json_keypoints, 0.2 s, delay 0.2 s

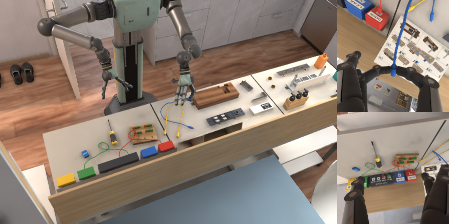R 516 -295 199, 62 7 -78, 1 100 9, 126, tips 0 -76 145, 23 102 130, 0 74 146, -23 101 130. L 802 41 304, 67 -9 -73, -27 89 -37, 8, tips 0 15 129, 23 -77 145, 0 -10 130, -23 -84 143. Base. Camera 1737 -599 1558, -55 31 -77, 40 91 7
{"right": {"points": [442.1, -302.5, 293.6, 515.5, -367.5, 193.0, 516.6, -222.0, 205.9], "thumb": [0.0, -75.8, 144.9], "index": [23.0, 101.6, 130.2], "middle": [0.0, 73.7, 146.4], "ring": [-23.0, 101.5, 130.3]}, "left": {"points": [721.5, 52.1, 392.3, 798.7, 53.0, 299.4, 806.3, 28.5, 309.5], "thumb": [0.0, 15.2, 128.7], "index": [23.0, -77.5, 145.1], "middle": [0.0, -10.1, 130.2], "ring": [-23.0, -83.7, 143.3]}, "base": [0.0, 0.0, 0.000]}

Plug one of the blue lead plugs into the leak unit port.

{"right": {"points": [442.0, -302.7, 293.7, 515.4, -367.5, 193.0, 516.4, -222.0, 206.0], "thumb": [0.0, -75.6, 145.0], "index": [23.0, 103.5, 129.0], "middle": [0.0, 73.6, 146.7], "ring": [-23.0, 102.4, 129.6]}, "left": {"points": [699.2, 16.3, 461.1, 794.5, -6.5, 391.0, 793.4, -25.0, 398.5], "thumb": [0.0, 5.0, 121.7], "index": [23.0, -77.6, 145.1], "middle": [0.0, 5.8, 120.2], "ring": [-23.0, -88.1, 140.3]}, "base": [0.0, -0.1, 0.000]}
